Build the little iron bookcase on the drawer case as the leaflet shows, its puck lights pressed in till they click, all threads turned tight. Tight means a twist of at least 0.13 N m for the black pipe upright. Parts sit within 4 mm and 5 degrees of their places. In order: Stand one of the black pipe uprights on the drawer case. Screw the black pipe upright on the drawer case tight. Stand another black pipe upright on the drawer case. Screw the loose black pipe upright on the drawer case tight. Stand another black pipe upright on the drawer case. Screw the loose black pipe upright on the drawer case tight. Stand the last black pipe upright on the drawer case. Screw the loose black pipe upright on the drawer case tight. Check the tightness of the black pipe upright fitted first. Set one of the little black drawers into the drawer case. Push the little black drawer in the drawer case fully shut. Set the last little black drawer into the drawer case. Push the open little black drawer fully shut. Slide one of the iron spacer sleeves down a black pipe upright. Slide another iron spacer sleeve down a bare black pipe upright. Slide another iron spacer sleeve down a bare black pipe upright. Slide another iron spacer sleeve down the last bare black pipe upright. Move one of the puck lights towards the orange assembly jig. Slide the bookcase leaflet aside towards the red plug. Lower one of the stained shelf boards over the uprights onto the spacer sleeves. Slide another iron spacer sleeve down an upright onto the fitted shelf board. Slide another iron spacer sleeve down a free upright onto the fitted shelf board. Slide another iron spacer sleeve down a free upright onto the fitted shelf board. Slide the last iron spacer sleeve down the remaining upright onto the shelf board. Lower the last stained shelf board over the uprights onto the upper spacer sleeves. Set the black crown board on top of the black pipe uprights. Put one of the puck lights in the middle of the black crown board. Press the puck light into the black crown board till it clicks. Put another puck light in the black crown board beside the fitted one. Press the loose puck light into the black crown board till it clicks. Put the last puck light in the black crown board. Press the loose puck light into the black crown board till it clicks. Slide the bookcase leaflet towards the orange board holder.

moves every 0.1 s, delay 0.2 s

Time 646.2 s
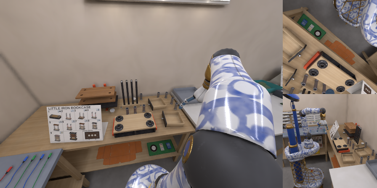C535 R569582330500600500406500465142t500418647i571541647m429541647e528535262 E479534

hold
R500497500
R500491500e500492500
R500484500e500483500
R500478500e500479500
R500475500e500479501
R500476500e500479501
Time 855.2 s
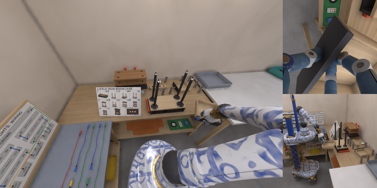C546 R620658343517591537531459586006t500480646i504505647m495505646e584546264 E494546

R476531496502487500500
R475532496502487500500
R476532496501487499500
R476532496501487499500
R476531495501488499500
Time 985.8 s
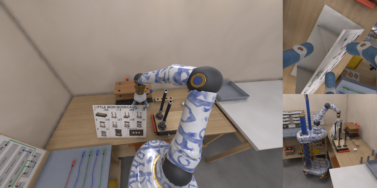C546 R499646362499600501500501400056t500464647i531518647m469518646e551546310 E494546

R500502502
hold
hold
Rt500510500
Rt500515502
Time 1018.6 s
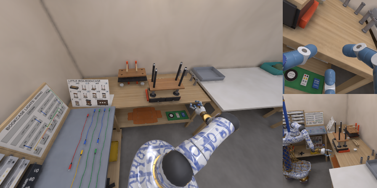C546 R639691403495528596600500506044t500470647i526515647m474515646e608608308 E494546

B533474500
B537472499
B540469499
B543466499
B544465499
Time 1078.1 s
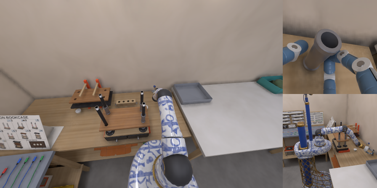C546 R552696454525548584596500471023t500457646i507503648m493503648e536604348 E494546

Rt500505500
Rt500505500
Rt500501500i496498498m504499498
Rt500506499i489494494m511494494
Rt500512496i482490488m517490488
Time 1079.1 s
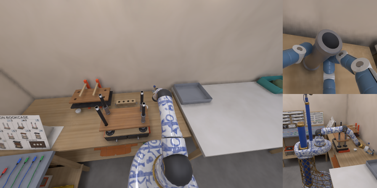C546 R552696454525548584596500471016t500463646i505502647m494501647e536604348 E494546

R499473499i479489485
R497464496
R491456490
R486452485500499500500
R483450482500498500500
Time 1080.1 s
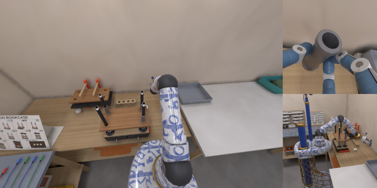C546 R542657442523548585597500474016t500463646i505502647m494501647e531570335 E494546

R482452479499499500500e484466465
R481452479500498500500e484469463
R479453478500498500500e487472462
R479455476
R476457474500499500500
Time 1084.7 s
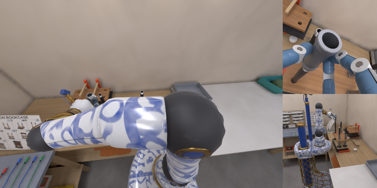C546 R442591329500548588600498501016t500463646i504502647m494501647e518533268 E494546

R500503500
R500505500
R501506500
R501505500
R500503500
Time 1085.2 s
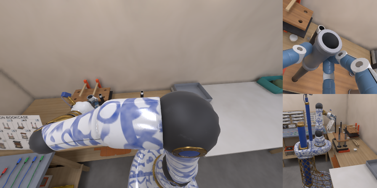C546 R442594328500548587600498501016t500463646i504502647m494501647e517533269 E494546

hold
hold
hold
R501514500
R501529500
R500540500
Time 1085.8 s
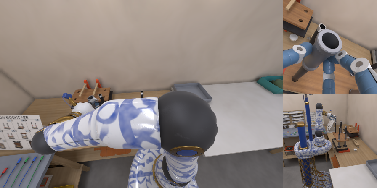C546 R442595328500548587600498501016t500463646i504502647m494501647e517533269 E494546

R500545499
R500548499
R500548500
R500548500e470514506
R500547499
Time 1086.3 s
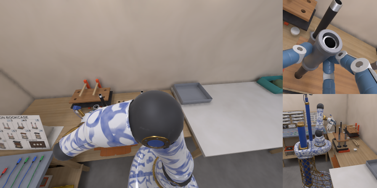C546 R442617328500548588600498501016t500463646i504502647m494501647e506537273 E494546

R501544499
R501539500
R501529500
R500517499
R500507499
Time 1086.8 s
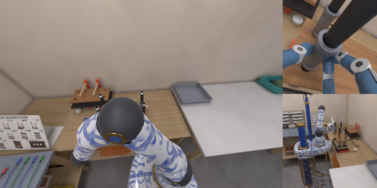C546 R442642328500548588600498501016t500464646i504502647m494501647e490546277 E494546

hold
R500502500
hold
Rt500492500i496499497m504500498
Rt500485501i502503500m498503500
R500501501t500485501
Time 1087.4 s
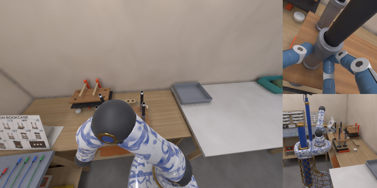C546 R442646328500548588600499501015t500464646i505502647m495501646e486548278 E494546

Rt500484501
Rt500491500
Rt500496499
Rt500500499
hold
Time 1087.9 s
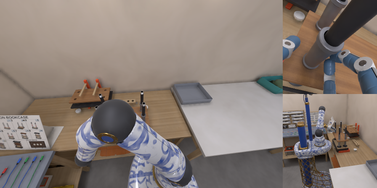C546 R442647328500548587600498501033t500443647i508504647m492504647e486548278 E494546

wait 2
R501497496t500506500i518511499m482511500
R502494490t500512500
R504490483t500513500
R505488479t500512500
R505490483t500512500m497502500
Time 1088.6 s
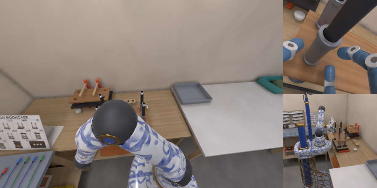C546 R442645325500549587600498501049t500452647i521513646m479512647e487548277 E494546

R503493488t500512500
R501496494t500503499i496497499m504498498
Rt500511496i483490493m517490492
Rt500501500i500499500m501500500
Rt500509498i493496497m507496497
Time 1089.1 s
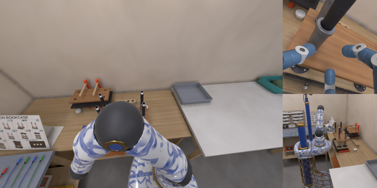C546 R444641318500549587600498501042t500466646i523514646m477513646e491545273 E494546

Rt500499502i510506504m490506504
B500503500
B499507500
B498512500
B496517500
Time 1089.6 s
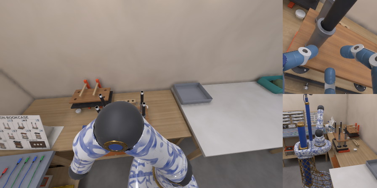C546 R444641318500549587600498501040t500471646i524514646m476514646e491545273 E494546

Rt500499500 B495521500
B495525500
B494529500
B493533500
B493536500
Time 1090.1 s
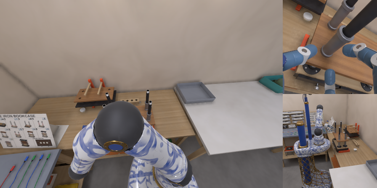C546 R444641318500549587600498501044t500470646i526515647m474515647e492545274 E494546

R500500500 B493538500
B492539500
B491541500
B491541500
B492540500
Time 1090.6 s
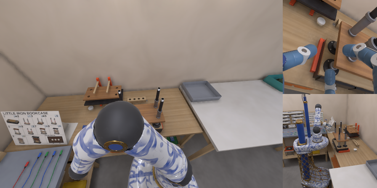C546 R444641318500549587600498501044t500470646i526515647m474515647e493545274 E494546

B492540500
B492538500
B493537500
B494534500
B494530500
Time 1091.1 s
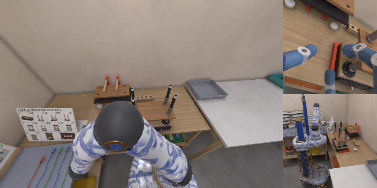C546 R444641318500549587600498501044t500470646i526515647m474515647e493545274 E494546

B494526500
B495522500
B496518500
B498513500
B499509500
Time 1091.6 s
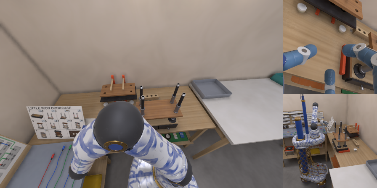C546 R444641318500549587600498501044t500470646i526515647m474515647e492545274 E494546

hold
hold
hold
hold
hold
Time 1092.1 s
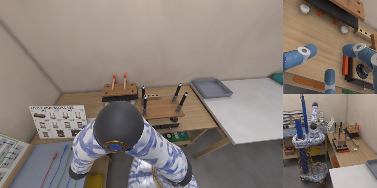C546 R444641318500549587600498501044t500470646i526515647m474515647e490545273 E494546

R501500505501498497500
R502500510502496494500
R501500518504494490500
R500499524505492486500
R500499526506491484500
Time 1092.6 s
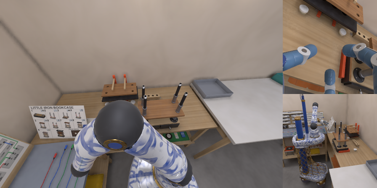C546 R444641321500547588600492505044t500470646i526515647m474515647e490545274 E494546

R501498526506491485500
R501499527506492485500
R502499528506492484500
R502499531506492484500
R503500532506492484500
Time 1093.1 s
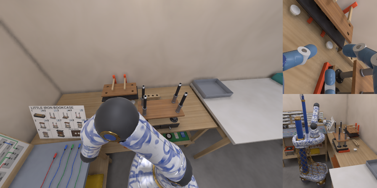C546 R445640336498537593591462517044t500470646i526515647m474515647e488547278 E494546

R506501535506493484500
R507501537506493484500
R509501541506494484500
R511502545506494484500
R514504549506494485500
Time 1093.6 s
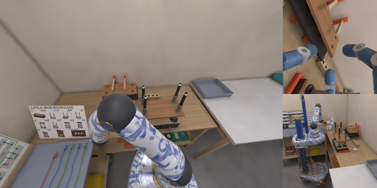C546 R447640356496527596572434522044t500470646i526515647m474515647e486550285 E494546

R516506551506495485500
R514510550506495485500
R510515548506495485500
R505520545506496484500
R500525541507496483500
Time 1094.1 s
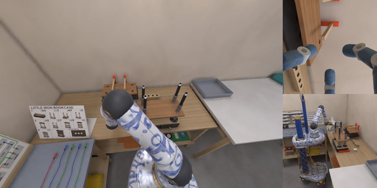C546 R454644383494518598547414518044t500470646i526515647m474515647e484558296 E494546

R494529536507496483500
R489532530507496484500
R486535526507497484500
R485534522506497485500
R486528516505498488500
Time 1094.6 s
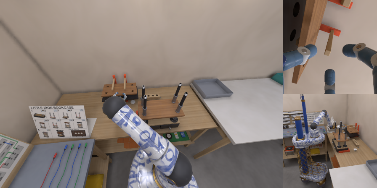C546 R452658403492507599516402508044t500470646i526515647m474515647e474578308 E494546

R490519511503498492500
R495510505
hold
R500500499500500500500
hold
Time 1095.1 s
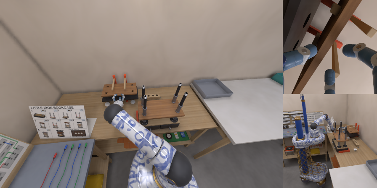C546 R447669410490502599500400502044t500470646i526515647m474515647e469596312 E494546

hold
R499500505
R499501512
R498501519
R497501525
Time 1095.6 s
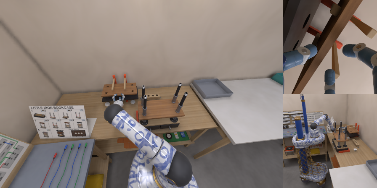C546 R446669411490502599500400502044t500470646i526515647m474515647e469597313 E494546

R497501530
R497501534500500500500
R497501535
R497501534
R497501528
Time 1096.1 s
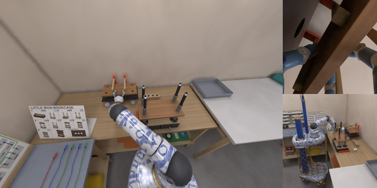C546 R445670427491501600500400501044t500470646i526515647m474515647e473604319 E494546

R498501520
R499500512
R499500507
R500500504
hold
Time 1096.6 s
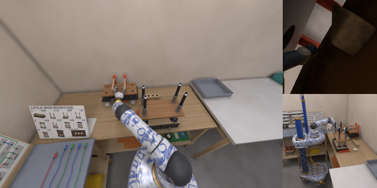C546 R443670438490502600500400502044t500470646i526515647m474515647e477612324 E494546

hold
Rt500499501
Rt500502501i497498500m502498500
Rt500505500i495497500m504497500
Rt500506500m504497500
Rt500506500i495497500m505498500
Rt500506500i495497500m505498500
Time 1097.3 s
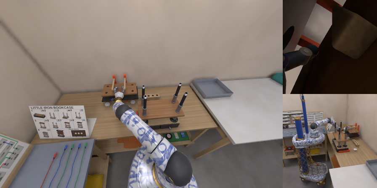C546 R443670439490502599500400502037t500473647i523513647m477513647e477613325 E494546

Rt500506500i495497500m505498500
Rt500506500i495497500m505497500
Rt500501500i495497500m505497500
Rt500500499i495497500m505497500
R500499500i495497500m505497500
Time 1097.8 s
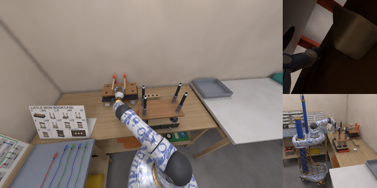C546 R443670439490502599500400502023t500480648i516509647m483510647e477613325 E494546

Ri494496499m505497500
Ri494496499m505497499
Ri494496499m500499499
Ri494496499
Rt500503499i498497498m502498499
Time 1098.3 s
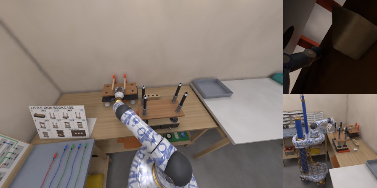C546 R443670439490502599500400502015t500478647i509507648m490507647e477613325 E494546

Rt500515493i484489488m518489489
Rt500527485i471481473m531481475
Rt500535477i466477462m535478464
Ri466478463
Rt500533479
Rm533479466
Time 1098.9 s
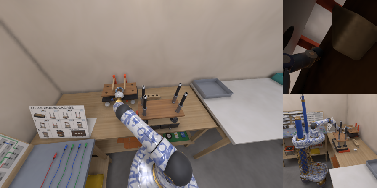C546 R443670439490502599500400502007t500481646i504505645m495506644e477613325 E494546

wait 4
R500497498
R500493495501500500500
R501489484
R501487474499500500500
R500489466498500500500e488470482
R501490464498501500500
R501490463498501500500
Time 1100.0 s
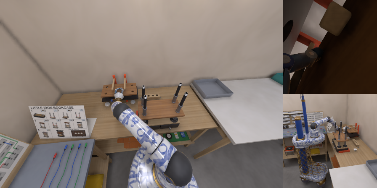C546 R444667432490502599500400502006t500481646i504505645m495505644e475605321 E494546

R501490462498501500500
R501489461497501500500
R500487460497501500500
R501485459496501500500
R501485459495501499500
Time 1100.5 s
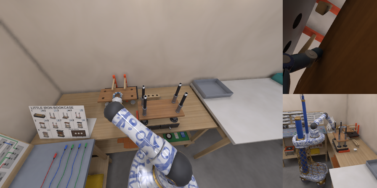C546 R444663411490508599499400508006t500481646i504505645m495505644e471590311 E494546

R501482458495501499500
R502477462495501500500
R504467481497501500500
R506456503498501500500
R507453520
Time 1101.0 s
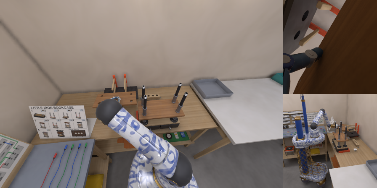C546 R445655389491517598499401517006t500481646i504505645m495505644e473572299 E494546

R507453528
R507454531502500500500
R507453532
R507454531
R508454530
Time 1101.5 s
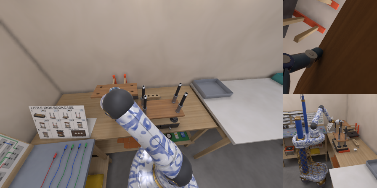C546 R448631399492518598499402518006t500481646i504505645m495505644e485557297 E494546

R508454530501500500500
R509455531
R511455531502500501500
R514456530
R519458530
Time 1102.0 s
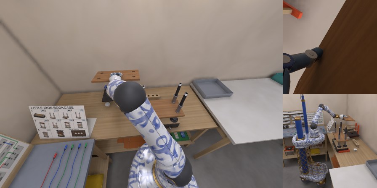C546 R453607416492517598498401517006t500481646i504505645m495505644e494551298 E494546

R523459530502499500500
R528462529
R533465528502500500500
R536468526503500501500
R539472524503500501500
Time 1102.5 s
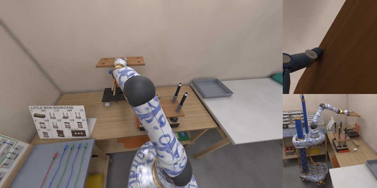C546 R464585433491514599499401514006t500481646i504505645m495505644e501548301 E494546

R544475523503500500500
R546478521
R548481520502500501500
R549482519503499501500
R550484517503499500500
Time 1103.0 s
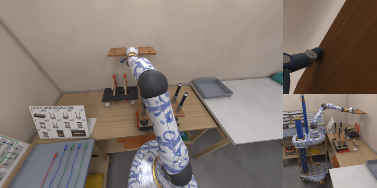C546 R486570446491510599499401510006t500481646i504505645m495505644e511547307 E494546

R551486516503500500500
R551490513503500501500
R548493510
R531495504502499501500
hold
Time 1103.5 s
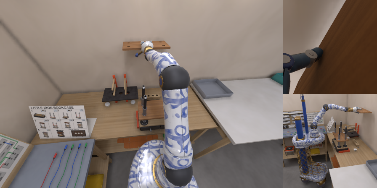C546 R513563456491506599499400506006t500481646i504505645m495505644e531548314 E494546

R499499499
hold
R504499500
R520502499
R537506497501500500500
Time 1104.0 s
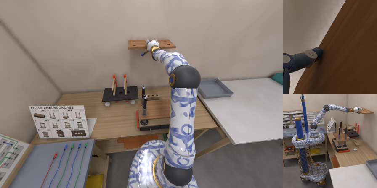C546 R521562457490504599500400504006t500481646i504505645m495505644e538548315 E494546

R544511492502500500500
R539516487
R530520483502499500500
R526522481
R522524480
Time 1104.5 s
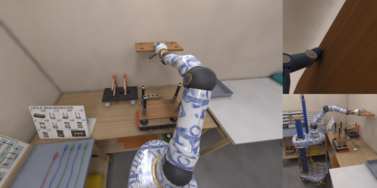C546 R537568454490502600500400502006t500481646i504505645m495505644e551548313 E494546

R518524479
R515524479
R515524478
R514524478
R513524479500500501500
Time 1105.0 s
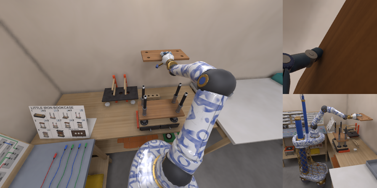C546 R549581443490501599500400501006t500481646i504505645m495505644e560547307 E494546

R510519484
R507514488
R503506494
R501502498
hold
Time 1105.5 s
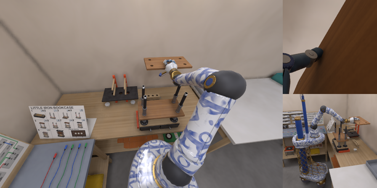C546 R555592434490501599500400501006t500481646i504505645m495505644e563546304 E494546

hold
hold
hold
R500498499
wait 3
B497501500
B490503500
B480507500
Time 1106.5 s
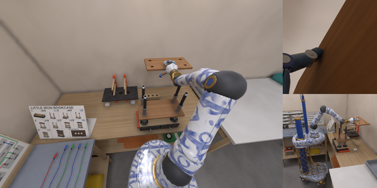C546 R555593433490501599500400501006t500481646i504505645m495505644e563546304 E494546

R499497497 B470510500
B461513500
B453516501
B448518501
B445518500
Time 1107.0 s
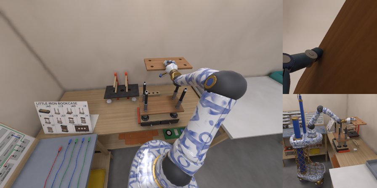C546 R555593433490501599501400501006t500481646i504505645m495505644e563546303 E494546

B443519500
B444519500
B447518500
B452516501
B459513501
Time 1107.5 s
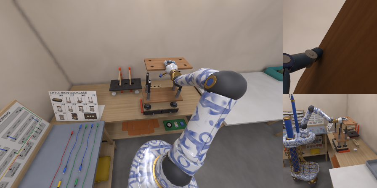C546 R555592433490501599500400501006t500481646i504505645m495505644e563546304 E494546

B468510500
B478507500
B488504500
hold
hold
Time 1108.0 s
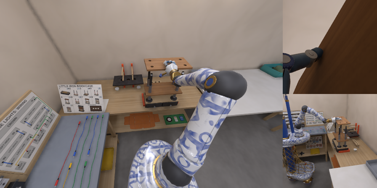C546 R555592433490501599500400501006t500481646i504505645m495505644e563546304 E494546

hold
hold
R500506499
R501514499
R501517499499501499500
